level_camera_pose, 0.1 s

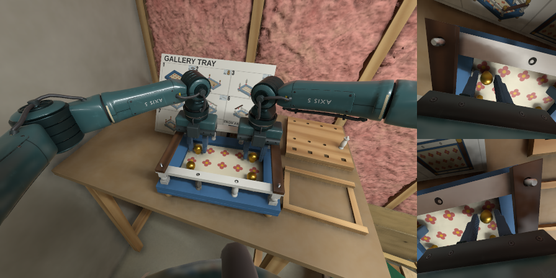R 136 405 385, 0 100 -1, 98 0 -22, 34. L -34 406 422, -1 100 -1, 98 1 -22, 34. Base. Head 7 41. Camera 481, 0 66 75, 100 0 0
R534601346500600499598500478034 L492602355499600499598501478034 B500500500 E500500

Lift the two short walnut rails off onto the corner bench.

R534591346500600500598500478042 L491592355499600499598501478042 E501500
